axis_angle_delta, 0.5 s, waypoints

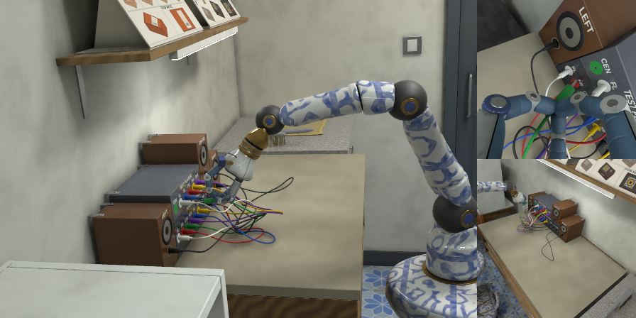R 637 214 163, 57 24 -79, 61 -76 21, 1, tips 0 -9 133, 5 3 130, -7 7 133. Base. Camera 84 1413 687, 35 -89 -30, -93 -34 -8

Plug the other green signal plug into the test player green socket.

position: 4.9 0.6 -2.0; rotation: 0.00 -0.10 -1.00 14.9; gripper: 0.0; thumb: 0.0 0.9 -0.7; index: -0.7 -0.4 -0.6; middle: 1.3 -0.9 -1.2
base: 0.0 0.0 0.0
